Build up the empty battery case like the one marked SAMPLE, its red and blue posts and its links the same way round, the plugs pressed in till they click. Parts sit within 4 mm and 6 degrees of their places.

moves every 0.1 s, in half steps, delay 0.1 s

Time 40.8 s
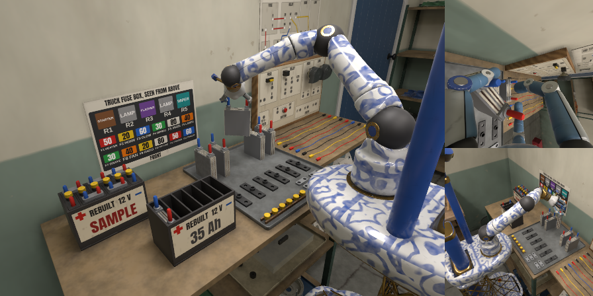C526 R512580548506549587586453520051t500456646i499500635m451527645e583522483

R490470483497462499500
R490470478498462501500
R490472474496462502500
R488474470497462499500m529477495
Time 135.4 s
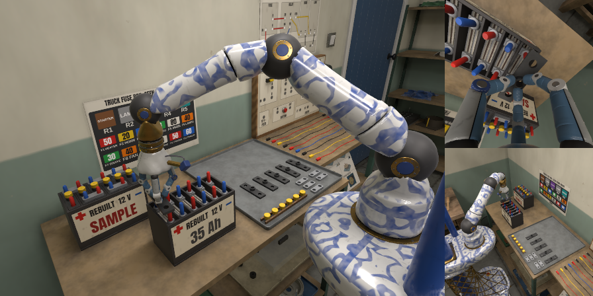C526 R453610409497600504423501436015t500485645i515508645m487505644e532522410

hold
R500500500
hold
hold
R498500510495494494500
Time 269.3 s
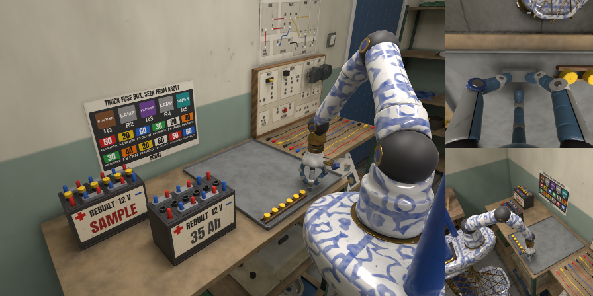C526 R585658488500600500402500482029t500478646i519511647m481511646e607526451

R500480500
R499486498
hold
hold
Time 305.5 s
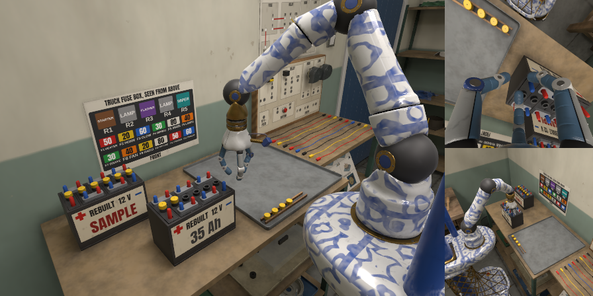C526 R511612439500600500423500436035t500475646i522513646m478513646e573501423

R584542538
R580556536
R575566534502500499500e522516534
R571568534
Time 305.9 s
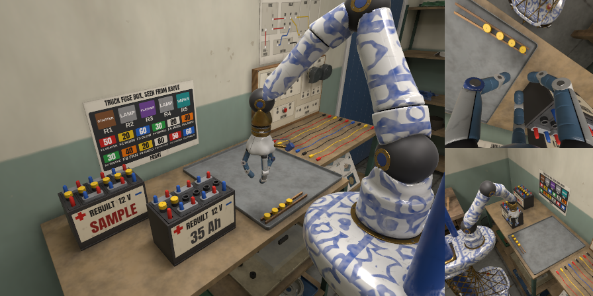C526 R530622447500600500423500436035t500475646i522513646m478513646e581500426

R572568533
R572568533
R572570531
R570568532
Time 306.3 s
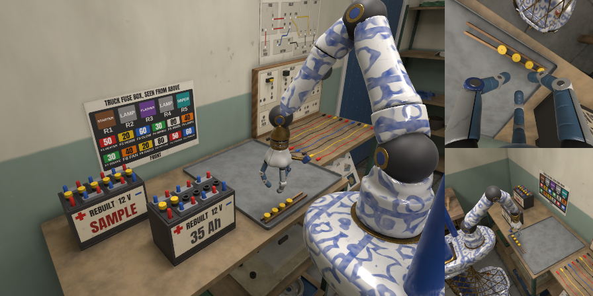C526 R545638454500600500423500436035t500475646i522513646m478513646e585506434

R558556526
R542540520
R523522511
hold
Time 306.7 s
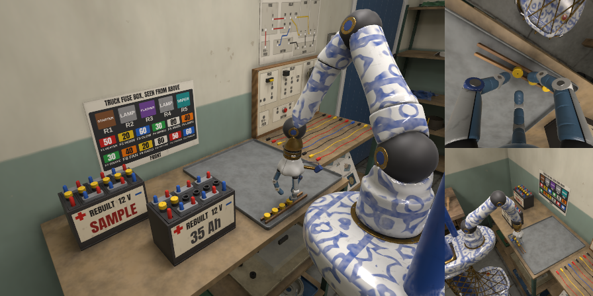C526 R557649459500600500423500436035t500475646i522513646m478513646e587512442

hold
R500498500
R500502500
R501514497
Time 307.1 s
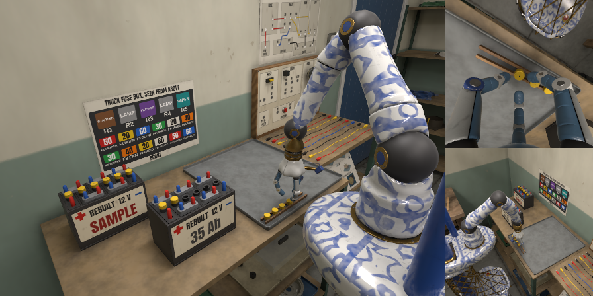C526 R557649459500600500423500436035t500475646i522513646m478513646e587513442

R503526497
R501528497
R500524500
R502514499
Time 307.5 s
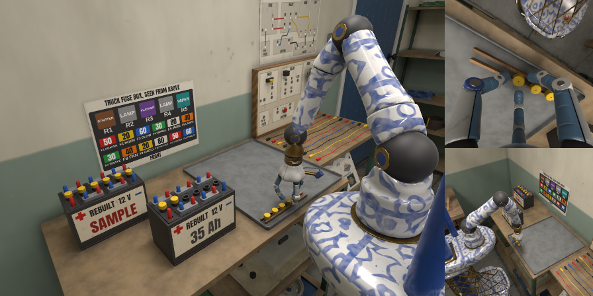C526 R557654459500600500423500436035t500475646i522513646m478513646e584516444

hold
R500500500
hold
Rt500502500i498499500m502499500
Rt500508500i493496500m507496500
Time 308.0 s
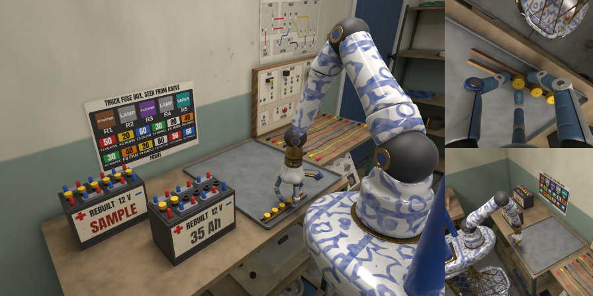C526 R557656459500600500423500436035t500475646i522513646m478513646e582517445

Rt500512500i490494500m510494500
Rt500512500i490494500m510494500
Rt500502499i498499499m502499499
Rt500504497i494497496m507496496
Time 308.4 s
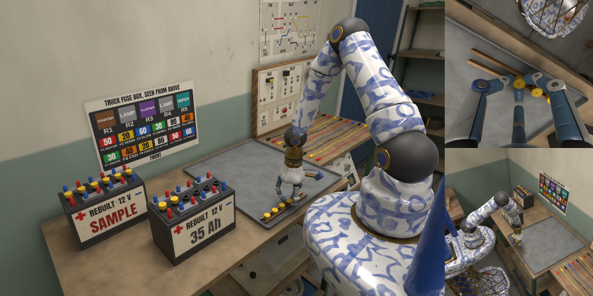C526 R557656459500600500423500436020t500483647i516509647m484509647e582517445

Rt500509494i487493492m513492491
Rt500513493i484491490m517490490
hold
hold
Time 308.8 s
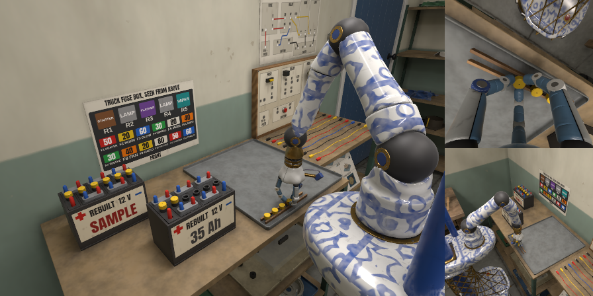C526 R557656459500600500423500436018t500484646i515508646m485509646e582517445

hold
R500496500
R500490500
R500484500
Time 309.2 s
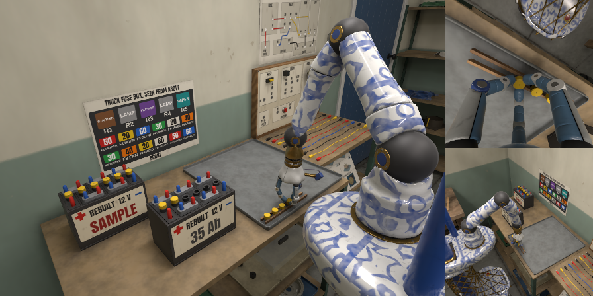C526 R557655459500600500423500436018t500484646i515508645m485509646e582517445

R500480500
R500474500
R499466498
R497454497
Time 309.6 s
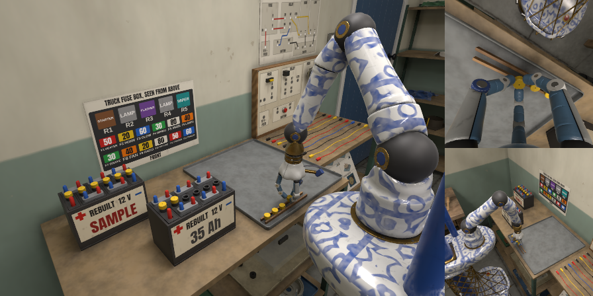C526 R557652459500600501423501436018t500484646i515508645m485509646e585514442

R487442495
R467434486
R448432478
R432432472
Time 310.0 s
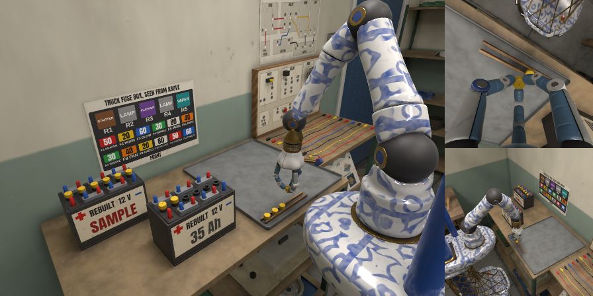C526 R555641458500600501423501436017t500484646i515508645m485509646e590506436

R427436470
R425438471i484493492
R424438469
R424440469
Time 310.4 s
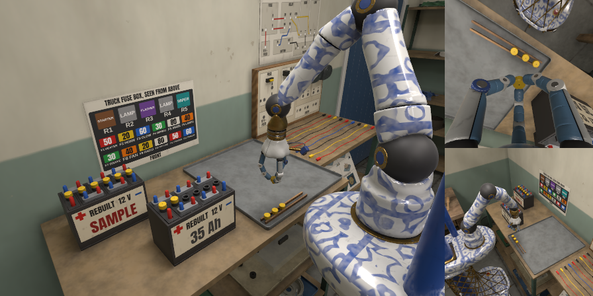C526 R538625451500600501423501436017t500484646i515508645m485509646e586500427

R421442468
R418450465498498501500
R416458466
R413468463e459514508
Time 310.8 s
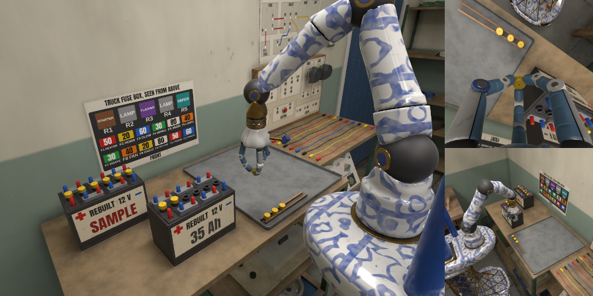C526 R521612444500600501423501436018t500484645i515508646m485509646e581498422

R410480462
R408492463
R405500462
R405504462
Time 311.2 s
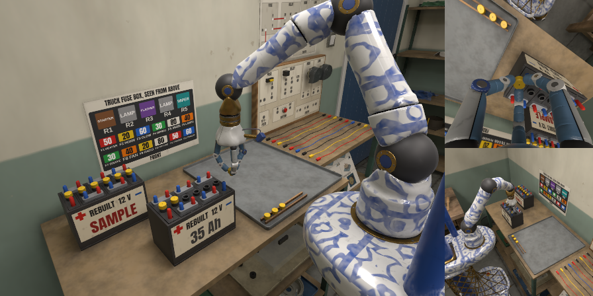C526 R502607436501600501423501436018t500484645i515508646m485509646e570502424

R405506462
R407506461
R410504462
R426504468
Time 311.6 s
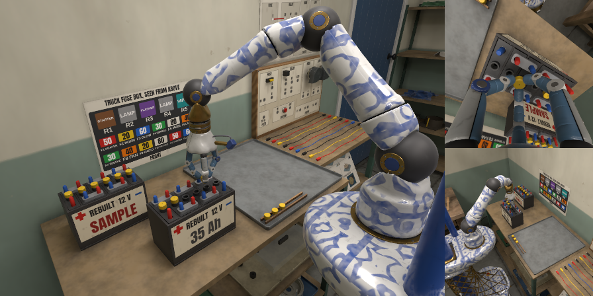C526 R481608428501600500423501436018t500484645i515508646m485509646e554511424

R446504479
R473502488
R492500497
hold
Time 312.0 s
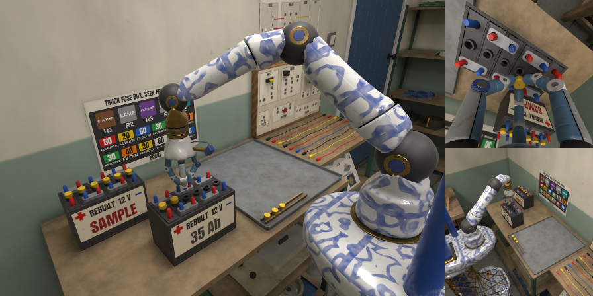C526 R469609423501600501423501436018t500484645i515508646m485509646e544517422

Rt500511495m517490490
R500502500
R501516502497500497500
R502530504495500494500
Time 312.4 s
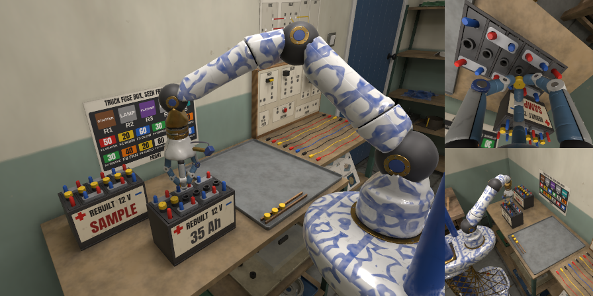C526 R469609423500600501423501436018t500484646i515508646m485509646e544517422

R502532504497500495500
R500528500498500496500
R500520500
R501518502
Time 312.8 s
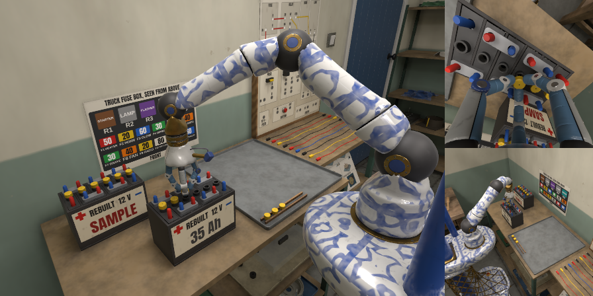C526 R469615423504600498424502436018t500484646i515508646m485509646e541521424

R502518499
R500518500e497512508
R500524500
R501530502t500511494i484491491m515491491
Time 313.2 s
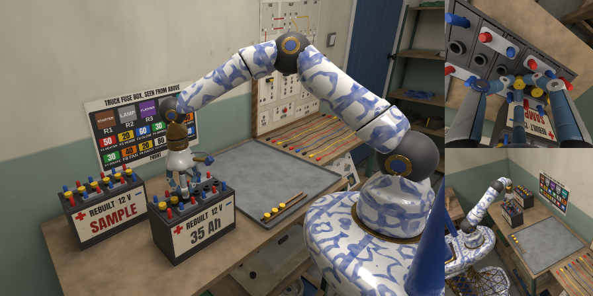C526 R469618423504600498424502436017t500484646i515508645m485508645e541523425

R501528502
hold
hold
hold
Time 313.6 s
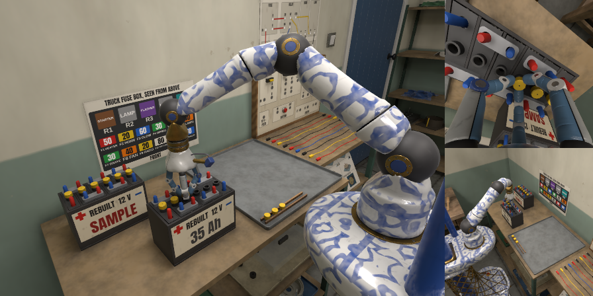C526 R469619423503600498423501436017t500484644i515507644m486508644e540523425

R501512502
R500500500
R500494500
R500492500
hold
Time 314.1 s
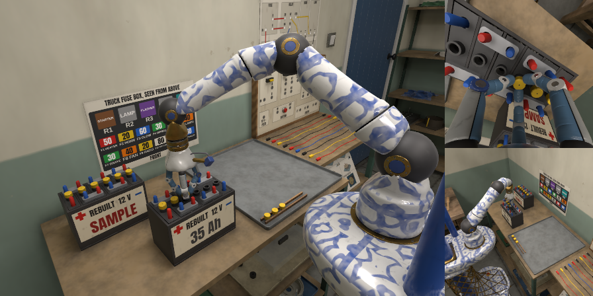C526 R469619423504600498424502436018t500484645i515507645m485508644e541523425

hold
R500496500
hold
hold
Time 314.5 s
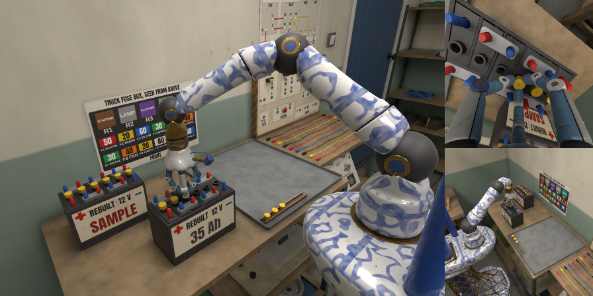C526 R469618423504600498424502436018t500484645i515507645m485508645e541523425

hold
R501504502t500508497i489495495m512494495
R501508502t500502499i497498499m503498499
Rt500499500i501500500m499500500
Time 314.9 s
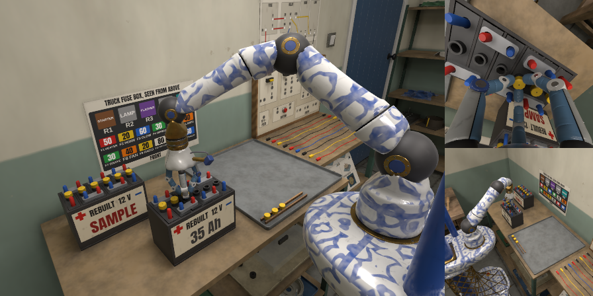C526 R469618423504600498424502436018t500484645i515507645m485508645e541523425

Rt500499500i501501500m498501500
Rt500498500m498501500
R500502500t500498500i501501500m498501500
Ri501501499m498501500
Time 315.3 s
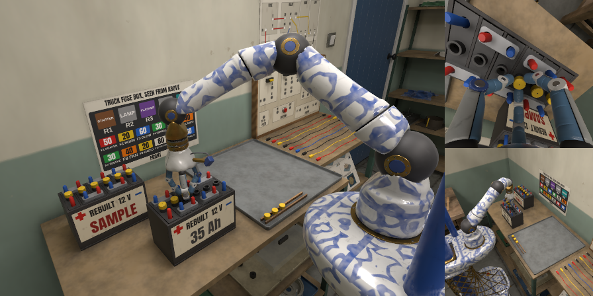C526 R469619423504600498424502436022t500482646i518508646m483509645e541523425

R500498500m499501500
R500488500
R500476500501500502500
R502468499503500505500t500498500i501502501m499501501
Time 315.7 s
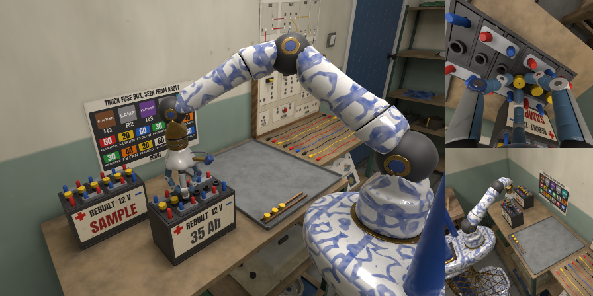C526 R469617423504600498424502436025t500480646i518509645m482510645e541523425

R502466499505500506500t500497500i502502501m498501501
R502478499t500497501i502502501m498502501
R500494500501500502500t500498501i502502501m498501501
R500500500m498501501
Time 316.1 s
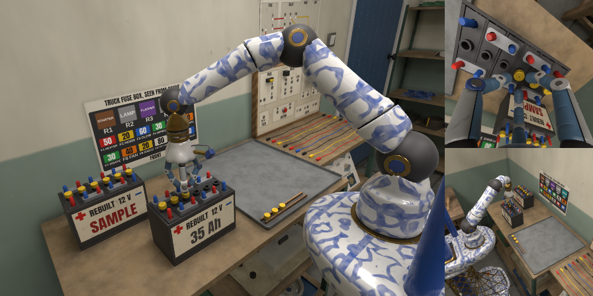C526 R469612423500600501423501436029t500477646i520511646m481511646e544518423

Rt500499500
hold
hold
R524496509t500498500i501501500m499501500
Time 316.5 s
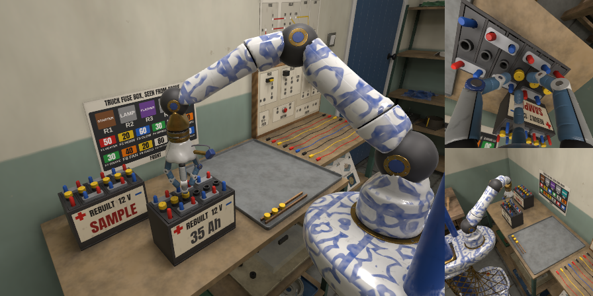C526 R469612423500600501423500436032t500476646i521512646m479512647e544518423

R550494519
R572494528i501501500m499501500
R588498534
R594500536
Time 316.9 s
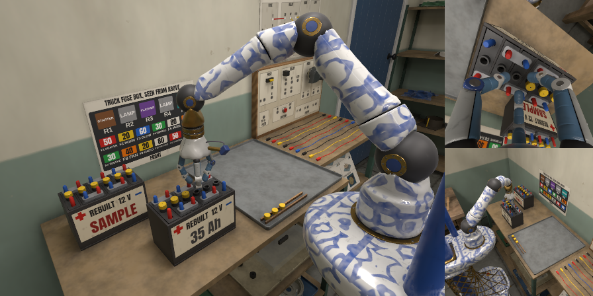C526 R481611428499600501423500436035t500474646i522513647m478513647e552512424

R596500535
R596498535e570468503
R596500535
R595508538
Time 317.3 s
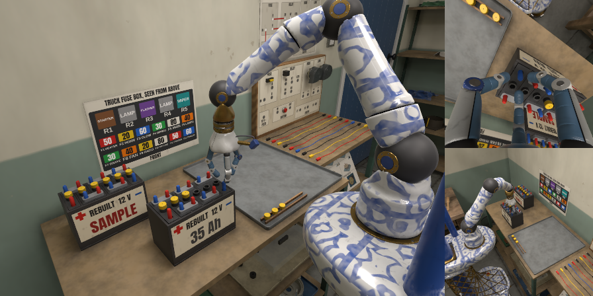C526 R499611434499600501423500436035t500474646i522513647m478513647e567504425

R591518535
R586536533
R578552530
R572564526
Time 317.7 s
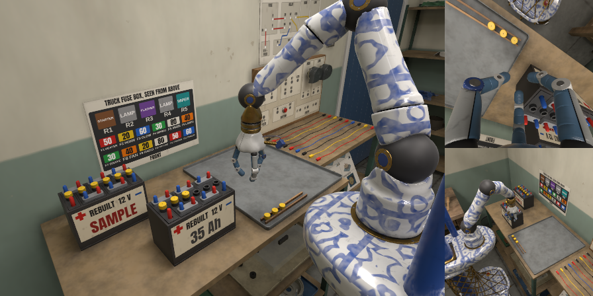C526 R521617442499600500423500436035t500474646i522513647m478513647e579500424

R566572524
R562576524
R562574524502502499500
R562574524
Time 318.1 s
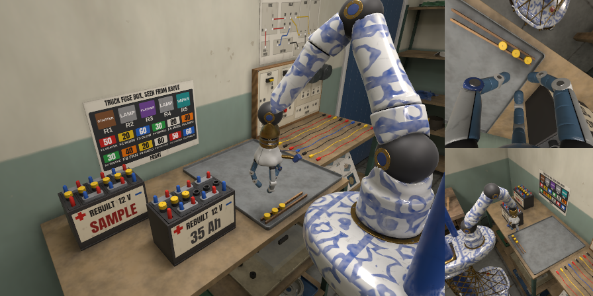C526 R536633448500600500424500436035t500474646i522513647m478513647e581504431

R561572523
R550560519
R537544514
R521522508
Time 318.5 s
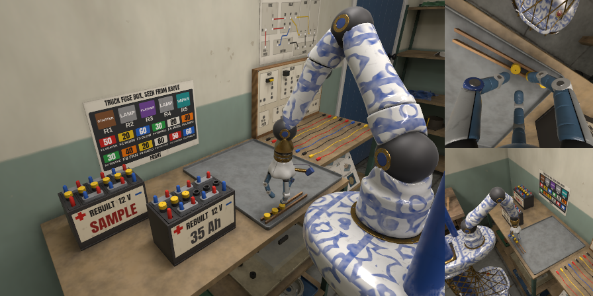C526 R548647452500600500423500436035t500474646i522513647m478513647e581511439

R508506503
hold
hold
R499514498
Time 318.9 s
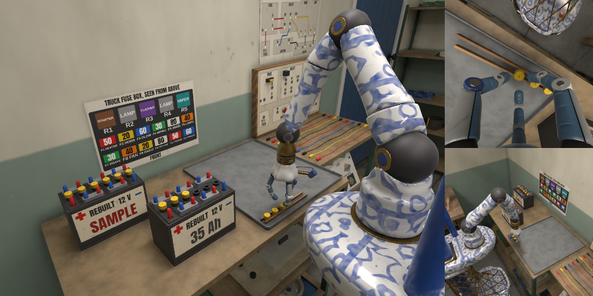C526 R549649453500600500423500436035t500474646i522513647m478513647e580512440

R499530498500498500500
R499532498
R502526499e484518512
R500514500
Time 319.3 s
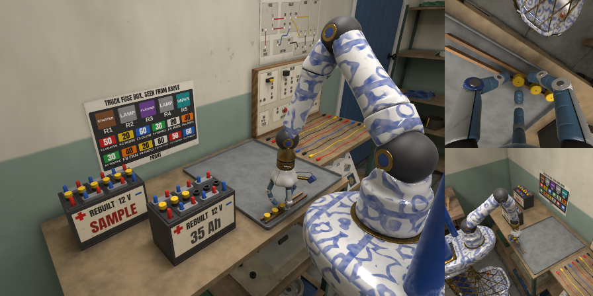C526 R549655452500600500424500435035t500474646i522513647m478513647e576515442

hold
hold
hold
Rt500505500i495497500m505497500
Rt500511500i490494500m510494500
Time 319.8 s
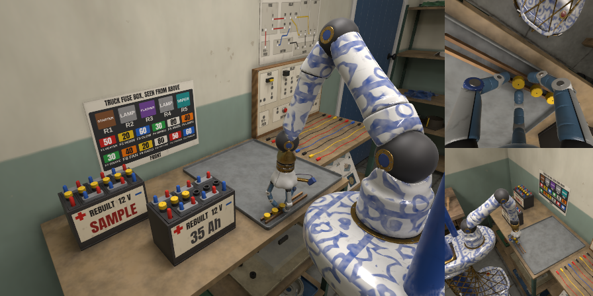C526 R549656452500600500424500435035t500474646i522513647m478513647e575517443

Rt500512500i490494500m511494500
Rt500509500m507496500
Rt500503498i495497497m506497496
Rt500508495i488493492m512492492
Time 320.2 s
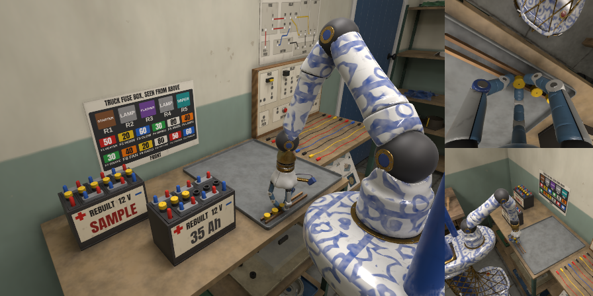C526 R549656452500600500424500435020t500483648i515509648m485509648e575516443

Rt500513492i482490488m518489487
Rt500513493i483490490m517490490
Ri485491491m517491490
hold
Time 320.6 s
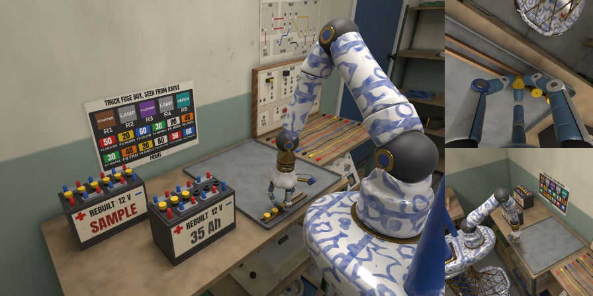C526 R549656452500600500424500435017t500483646i514509646m485508646e575517443

R500496500
R500494500
R500488500
R500484500
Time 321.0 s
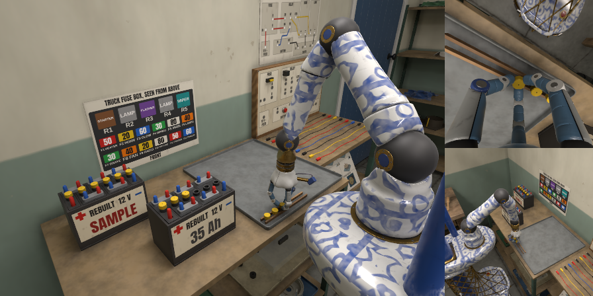C526 R549655452500600500424500435017t500483646i514509646m485508646e575516442

R500478500
R500470500
R497458499
R494444496
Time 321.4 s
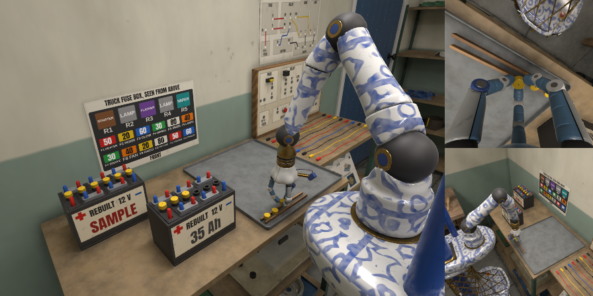C526 R549650453500600501424500435017t500483646i514509646m485508646e579513441

R479432492
R456422485
R438420480
R430422477
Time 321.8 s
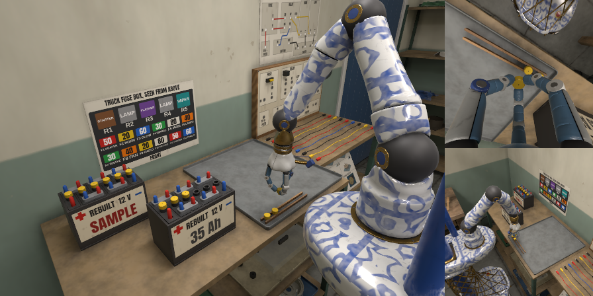C526 R544636451500600501424501436017t500483646i514509646m485508646e585505433

R427424476i486490491m517492491
R427426476
R419430473
R415440473
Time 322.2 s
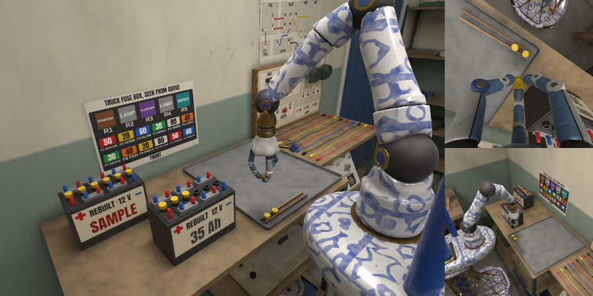C526 R531621447500600501424501436017t500483646i514508646m485508646e583499425

R407452470
R404468469
R401482466
R399496467
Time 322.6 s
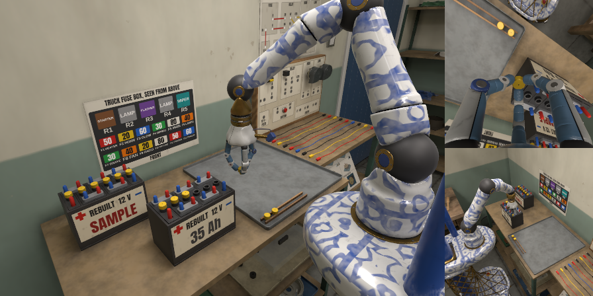C526 R512609441500600501424501436017t500483646i514508646m486508646e575500423

R397504468
R397506468e427546514
R409506469
R427504474
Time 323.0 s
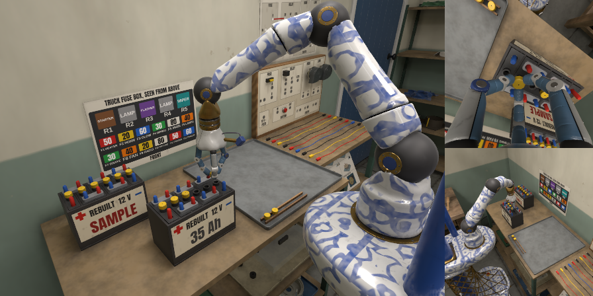C526 R487608433501600501424501436017t500483646i514508646m486508646e559509426

R453502484
R480502494
hold
hold
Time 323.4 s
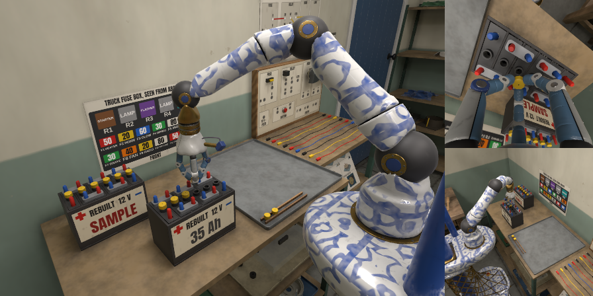C526 R476609429501600501424501436017t500483646i514508646m486508646e550514426

hold
R501516502498502496500
R503532501498502492500
R500534500499500494500
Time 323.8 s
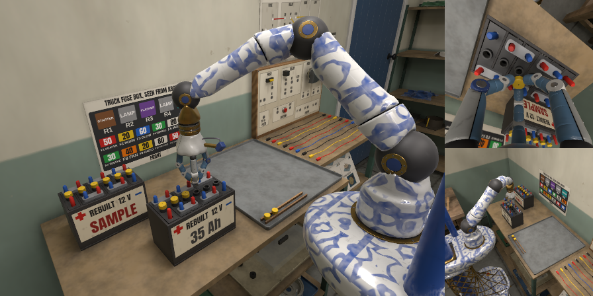C526 R476611429501600500423501436017t500483646i514508646m486508646e550515426

R500528500
R503522501499500498500
R500518500
R500518500
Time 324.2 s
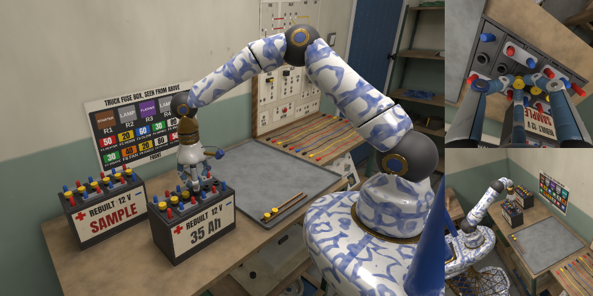C526 R476617429505600500423503436017t500483646i514508646m486508646e547519427

R500518500
R501524502
R501530502
R500528500i484491491m516491491
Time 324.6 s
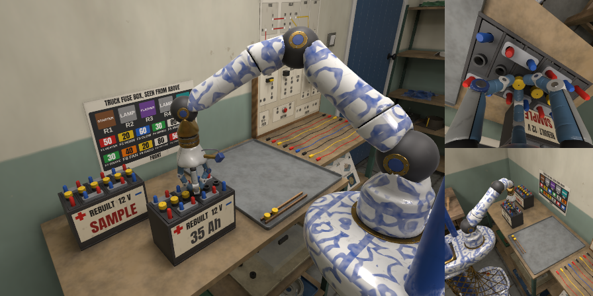C526 R476619429504600500423503436017t500483645i515508645m486508645e546520428

hold
hold
hold
R503512501
R502500499
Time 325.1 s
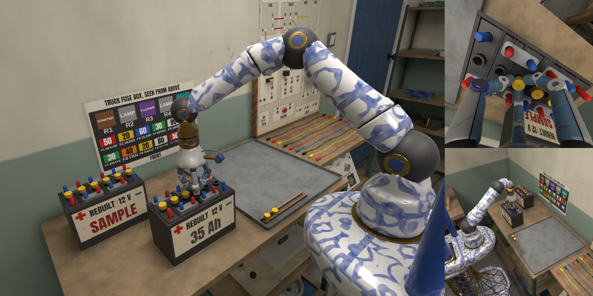C526 R476620429504600500423503436017t500483645i515508644m487507644e545520428

R500494500
R500492500
R500492500
hold
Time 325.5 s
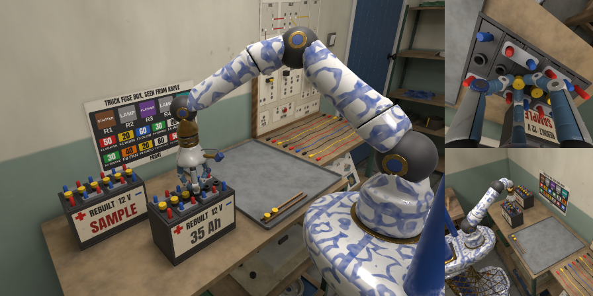C526 R476619429505600499423503436017t500483646i515508645m486507645e546520427

hold
hold
R502504499t500506497i492495496m508495496
R502508499t500501500i499500500m501500500
